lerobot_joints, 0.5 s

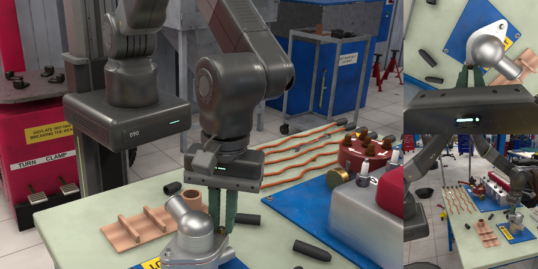R joints 13 56 69 0 55 44, 628 -200 90, 0 0 -100, -84 -55 0, 12. Torso joints 502. Camera 1006 -579 465, -69 61 -39, 66 75 1
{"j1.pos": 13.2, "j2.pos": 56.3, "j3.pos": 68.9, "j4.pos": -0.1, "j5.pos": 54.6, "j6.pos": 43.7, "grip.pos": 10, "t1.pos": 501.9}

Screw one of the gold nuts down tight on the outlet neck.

{"j1.pos": 12.9, "j2.pos": 57.1, "j3.pos": 67.1, "j4.pos": -0.2, "j5.pos": 55.9, "j6.pos": 107.4, "grip.pos": 0, "t1.pos": 501.9}
